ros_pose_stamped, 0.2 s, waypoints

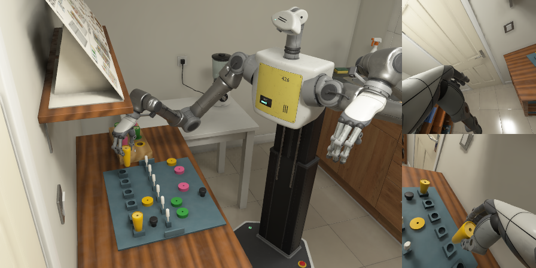R 660 -373 1070, 1 0 -100, 99 11 1, 32, tips 15 27 134, 27 75 135, 7 74 135, -11 47 60. L 510 484 1426, 0 0 -100, -100 0 0, 104, tips 9 10 133, 25 -112 135, 7 -113 135, -11 -113 131. Base. Camera 1328 793 1901, -60 -63 -49, -73 68 2
right_pose: {position: {x: 0.6599, y: -0.3734, z: 1.0698}, orientation: {x: 0.668, y: 0.744, z: 0.002, w: 0.002}}
right_gripper: {position: 0.0315}
right_thumb: {thumb_x: 0.0147, thumb_y: 0.0269, thumb_z: 0.1336}
right_index: {index_x: 0.0266, index_y: 0.0751, index_z: 0.1352}
right_middle: {middle_x: 0.0068, middle_y: 0.0742, middle_z: 0.1347}
right_ring: {ring_x: -0.0107, ring_y: 0.0470, ring_z: 0.0602}
left_pose: {position: {x: 0.5098, y: 0.4838, z: 1.4261}, orientation: {x: 0.707, y: -0.707, z: 0.000, w: 0.002}}
left_gripper: {position: 0.1037}
left_thumb: {thumb_x: 0.0088, thumb_y: 0.0099, thumb_z: 0.1331}
left_index: {index_x: 0.0249, index_y: -0.1125, index_z: 0.1348}
left_middle: {middle_x: 0.0065, middle_y: -0.1126, middle_z: 0.1353}
left_ring: {ring_x: -0.0114, ring_y: -0.1133, ring_z: 0.1313}
base: {forward: 0.0000, left: 0.0000, turn_left: 0.000}

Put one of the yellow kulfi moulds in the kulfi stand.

right_pose: {position: {x: 0.6351, y: -0.4237, z: 1.0781}, orientation: {x: 0.656, y: 0.755, z: 0.003, w: 0.002}}
right_gripper: {position: 0.0168}
right_thumb: {thumb_x: 0.0164, thumb_y: 0.0472, thumb_z: 0.1283}
right_index: {index_x: 0.0247, index_y: 0.0633, index_z: 0.1322}
right_middle: {middle_x: 0.0064, middle_y: 0.0657, middle_z: 0.1321}
left_pose: {position: {x: 0.5101, y: 0.4839, z: 1.4259}, orientation: {x: 0.707, y: -0.707, z: 0.000, w: 0.001}}
base: {forward: 0.0002, left: -0.0002, turn_left: -0.001}
